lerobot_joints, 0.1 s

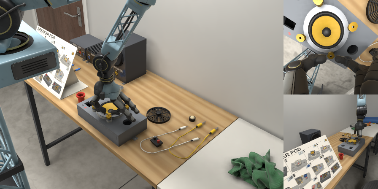R joints 28 69 21 136 40 -29 -2, 406 -21 115, 0 1 -100, 59 -81 -1, 23, tips 0 -24 158, 30 124 157, 0 22 161, -30 125 157. Torso joints 884. Base. Camera -168 -977 996, 51 64 -58, 78 -62 0
{"j1.pos": 27.7, "j2.pos": 68.6, "j3.pos": 20.6, "j4.pos": 136.2, "j5.pos": 39.9, "j6.pos": -29.4, "j7.pos": -2.2, "grip.pos": 15, "thumb_x.pos": 0.0, "thumb_y.pos": -24.3, "thumb_z.pos": 157.6, "index_x.pos": 30.3, "index_y.pos": 124.4, "index_z.pos": 156.7, "middle_x.pos": 0.0, "middle_y.pos": 21.8, "middle_z.pos": 160.6, "ring_x.pos": -30.3, "ring_y.pos": 124.7, "ring_z.pos": 156.9, "t1.pos": 883.5, "forward.pos": 0.0, "left.pos": 0.0, "turn_left.pos": 0.0}

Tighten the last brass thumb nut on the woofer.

{"j1.pos": 28.0, "j2.pos": 69.1, "j3.pos": 20.4, "j4.pos": 136.1, "j5.pos": 39.4, "j6.pos": -29.7, "j7.pos": -2.2, "grip.pos": 15, "thumb_x.pos": 0.0, "thumb_y.pos": -24.2, "thumb_z.pos": 157.5, "index_x.pos": 30.3, "index_y.pos": 124.5, "index_z.pos": 156.6, "middle_x.pos": 0.0, "middle_y.pos": 21.7, "middle_z.pos": 160.6, "ring_x.pos": -30.3, "ring_y.pos": 124.7, "ring_z.pos": 157.0, "t1.pos": 883.4, "forward.pos": 0.0, "left.pos": 0.0, "turn_left.pos": 0.0}
